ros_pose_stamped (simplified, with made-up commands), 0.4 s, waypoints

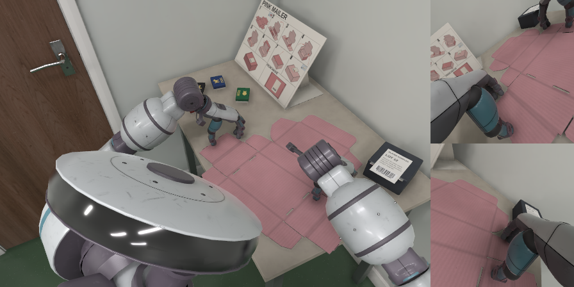R 694 87 21, -3 1 -100, 100 -5 -3, 76, tips 21 10 154, 30 105 154, 6 107 154. L 574 463 22, -3 2 -100, -98 20 4, 76, tips 22 -10 153, 30 -106 154, 6 -106 154. Base. Camera 123 -230 864, 35 60 -72, 82 -57 -7
right_pose: {position: {x: 0.6944, y: 0.0868, z: 0.0213}, orientation: {x: -0.725, y: -0.689, z: 0.008, w: 0.015}}
right_gripper: {position: 0.0763}
right_thumb: {thumb_x: 0.0210, thumb_y: 0.0096, thumb_z: 0.1537}
right_index: {index_x: 0.0300, index_y: 0.1055, index_z: 0.1538}
right_middle: {middle_x: 0.0061, middle_y: 0.1071, middle_z: 0.1539}
left_pose: {position: {x: 0.5743, y: 0.4634, z: 0.0218}, orientation: {x: 0.633, y: -0.774, z: -0.018, w: 0.008}}
left_gripper: {position: 0.0759}
left_thumb: {thumb_x: 0.0215, thumb_y: -0.0100, thumb_z: 0.1532}
left_index: {index_x: 0.0302, index_y: -0.1063, index_z: 0.1545}
left_middle: {middle_x: 0.0057, middle_y: -0.1063, middle_z: 0.1544}
base: {forward: 0.0000, left: 0.0000, turn_left: 0.000}

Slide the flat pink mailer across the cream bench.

right_pose: {position: {x: 0.6156, y: 0.0708, z: 0.0177}, orientation: {x: -0.729, y: -0.684, z: 0.022, w: 0.023}}
right_gripper: {position: 0.0748}
right_index: {index_x: 0.0300, index_y: 0.1055, index_z: 0.1549}
right_middle: {middle_x: 0.0057, middle_y: 0.1033, middle_z: 0.1552}
left_pose: {position: {x: 0.5628, y: 0.4686, z: 0.0198}, orientation: {x: 0.583, y: -0.812, z: -0.023, w: 0.012}}
left_gripper: {position: 0.0747}
left_thumb: {thumb_x: 0.0217, thumb_y: -0.0098, thumb_z: 0.1532}
left_index: {index_x: 0.0304, index_y: -0.1041, index_z: 0.1546}
left_middle: {middle_x: 0.0049, middle_y: -0.1061, middle_z: 0.1545}
